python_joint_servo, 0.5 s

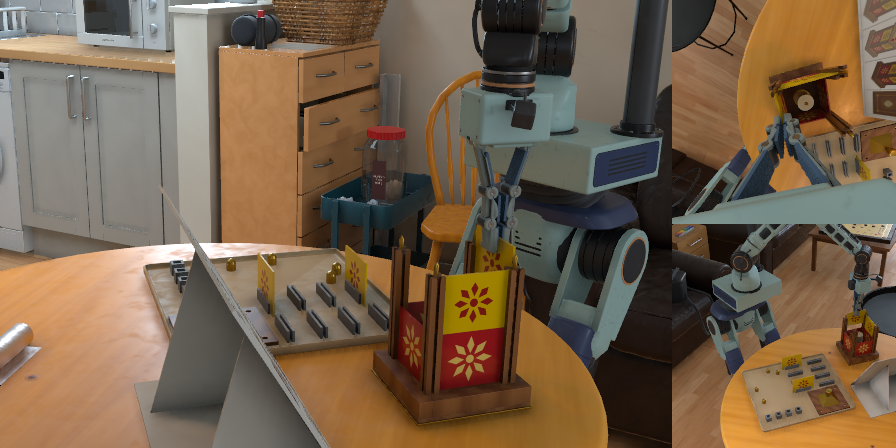R joints -35 36 -4 91 2 53 -37, 487 288 207, 0 0 -100, 93 -38 0, 2. Torso joints 381. Base. Camera 1332 952 535, -63 -72 -29, -76 65 2
arm.servo_j([-0.608, 0.625, -0.063, 1.584, 0.042, 0.934, -0.652])
arm.gripper.move(0.002)
torso.move(0.381)
base.move(0.000, 0.000, 0.000)

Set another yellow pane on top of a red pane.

arm.servo_j([-0.603, 0.666, -0.057, 1.606, 0.041, 0.868, -0.653])
arm.gripper.move(0.000)
